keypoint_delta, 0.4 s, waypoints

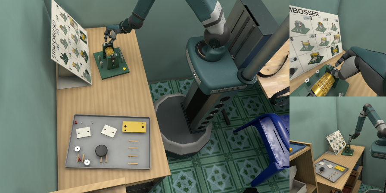R -134 942 880, -35 89 -28, -61 1 79, 7, tips 15 31 125, 16 63 126, 6 44 74. Base. Camera 1083, 7 87 49, 100 -8 0

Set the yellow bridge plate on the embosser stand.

R501489498498499504503499496t500500500i499500500m500500501
